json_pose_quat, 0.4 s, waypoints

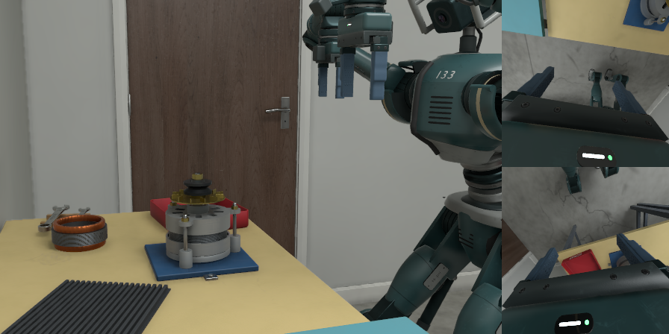R 341 -89 339, 0 0 -100, 0 100 0, 110. L 455 352 356, 0 0 -100, 0 -100 0, 110. Base. Camera 829 1205 381, -21 -96 -17, -98 21 1
{"right": {"position": [0.341, -0.089, 0.339], "rotation": [0.001, 0.000, -1.000, 0.000], "gripper": 0.110}, "left": {"position": [0.455, 0.352, 0.356], "rotation": [0.000, 1.000, 0.001, 0.000], "gripper": 0.110}, "base": [0.000, 0.000, 0.000]}

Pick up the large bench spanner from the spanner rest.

{"base": [0.015, -0.006, 0.040]}
